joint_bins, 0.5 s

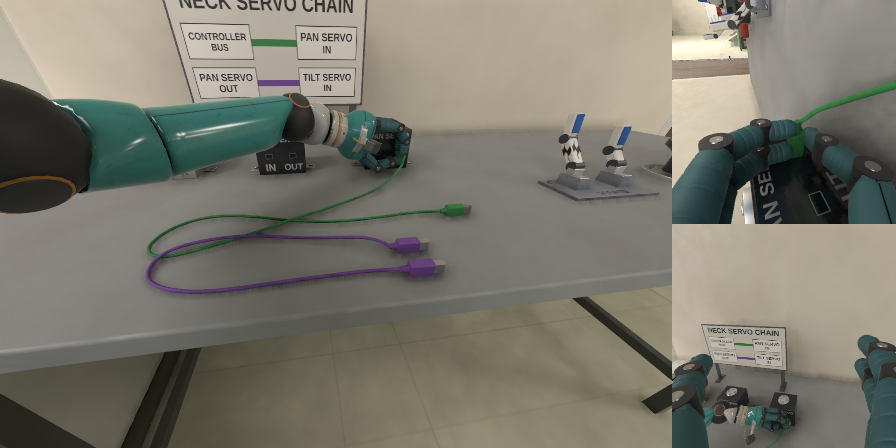R joints 67 38 6 127 50 -82 111, 516 -131 473, 83 56 -7, 56 -83 2, 126, tips 0 -75 146, 12 74 147, -12 74 147. L joints 62 23 -30 54 98 -34 -66, 708 7 52, 55 -77 -30, -10 30 -95, 5, tips 0 24 147, 12 2 137, -12 1 139. Torso joints 468. Base. Head 14 33. Camera 192 21 188, 81 20 -55, 24 -97 0

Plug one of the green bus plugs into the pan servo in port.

128 129 129 130 129 127 129 255 128 128 128 128 128 128 128 128 128 121 134 120 150 116 136 150 0 128 128 128 128 132 125 128 132 126 128 128 128 128 128 128
